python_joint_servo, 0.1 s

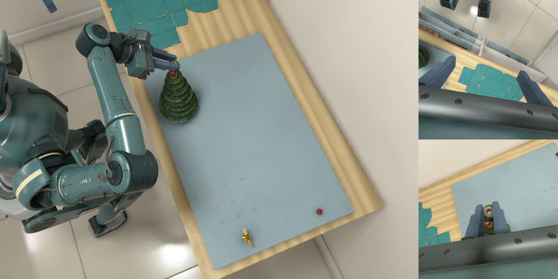R joints 138 32 -98 110 -95 101 95, 462 -154 316, 69 -32 -64, -42 -91 0, 16. L joints 160 45 -110 102 -36 111 -121, 287 209 345, 0 0 -100, 0 100 0, 110. Torso joints 259. Base. Camera 259 -613 1116, 19 27 -94, 82 -58 0
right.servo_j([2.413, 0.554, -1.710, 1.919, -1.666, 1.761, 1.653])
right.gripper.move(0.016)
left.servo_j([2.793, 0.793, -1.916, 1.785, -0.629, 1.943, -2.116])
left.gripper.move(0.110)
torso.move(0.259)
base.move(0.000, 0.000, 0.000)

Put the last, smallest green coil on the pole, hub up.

right.servo_j([2.395, 0.517, -1.707, 1.911, -1.672, 1.750, 1.675])
right.gripper.move(0.000)
left.servo_j([2.793, 0.793, -1.915, 1.785, -0.629, 1.942, -2.115])
